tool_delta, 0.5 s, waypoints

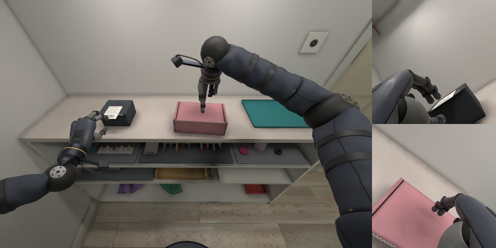R 66 318 464, -1 99 -15, 9 15 99, 84, tips 15 -2 124, 24 96 125, 7 97 126, -10 40 66, -21 39 59. L -317 370 398, 0 53 85, 0 85 -53, 26, tips 15 -26 124, 24 -67 125, 6 -68 125, -10 -40 66, -22 -39 59. Base. Head -5 43. Camera 1269, 0 68 73, 100 0 0

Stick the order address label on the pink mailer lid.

R500499498500500500500t500499500i500500500m500500500r500500500l500500500 L500500500500500500499t499500500i500500500m500500500r500500500l500500500 B500500500
